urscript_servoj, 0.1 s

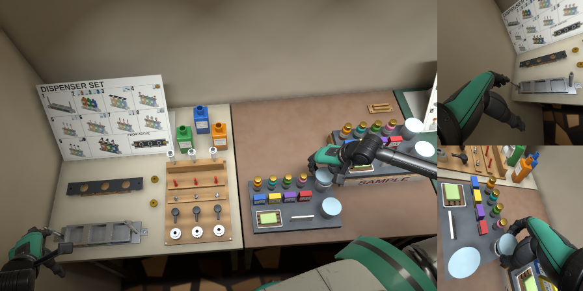R joints 61 112 -72 128 90 -47 4, 333 -404 113, -21 -5 -98, 94 25 -21, 52, tips 15 14 125, 24 80 125, 6 81 125, -10 42 56, -22 42 51. L joints 76 76 -58 106 71 -71 29, 533 357 241, 1 0 -100, -100 0 -1, 96, tips 15 12 123, 21 -106 124, 4 -106 125, -13 -107 122, -28 -104 102. Torso joints 270. Base. Camera 133 65 1056, 44 -24 -87, -55 -83 -6
servoj([1.0654, 1.9615, -1.2513, 2.2413, 1.5627, -0.8126, 0.0694]) # right
rq_move(118) # right
set_thumb([0.015, 0.014, 0.125]) # right
set_index([0.024, 0.080, 0.125]) # right
set_middle([0.006, 0.081, 0.125]) # right
set_ring([-0.010, 0.042, 0.056]) # right
set_little([-0.022, 0.042, 0.051]) # right
servoj([1.3237, 1.3270, -1.0096, 1.8479, 1.2434, -1.2313, 0.5119]) # left
rq_move(0) # left
set_thumb([0.015, 0.012, 0.123]) # left
set_index([0.021, -0.106, 0.124]) # left
set_middle([0.004, -0.106, 0.125]) # left
set_ring([-0.013, -0.107, 0.122]) # left
set_little([-0.028, -0.104, 0.102]) # left
set_torso([0.270])
set_base([0.000, 0.000, 0.0000])

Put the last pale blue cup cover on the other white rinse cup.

servoj([1.0619, 1.9625, -1.2580, 2.2419, 1.5554, -0.8011, 0.0703]) # right
rq_move(158) # right
set_thumb([0.015, 0.026, 0.124]) # right
set_index([0.023, 0.073, 0.124]) # right
set_middle([0.006, 0.075, 0.124]) # right
set_ring([-0.010, 0.043, 0.056]) # right
set_little([-0.021, 0.042, 0.051]) # right
